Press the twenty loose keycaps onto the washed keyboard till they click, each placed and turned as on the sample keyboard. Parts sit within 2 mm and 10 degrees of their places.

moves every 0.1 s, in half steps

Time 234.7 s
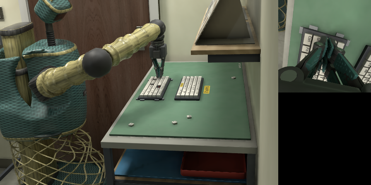C519 R516634715501600506598500478003e453587609

R568482492528528491500e490524478
R597490486536540485500e487536470
R609494486539546483500e488538472
R612494486540548477500e488542472
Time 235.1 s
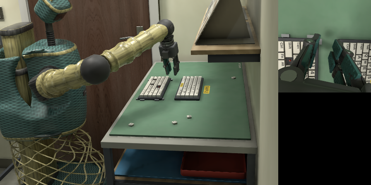C519 R535630713515595528588500452030e451594604

R615494487538550471500e487536475
R613496485534550469500e489528481
R610498487531548467500e494522487
R609496488528544466500e502516496
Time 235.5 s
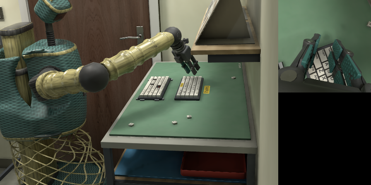C519 R560630709547579539565500424030e450600601

R610496490521536471500e518514509
R612498493513526477500e534510525
R614500497507514485500e549508539
R613498498503506493500e555508547
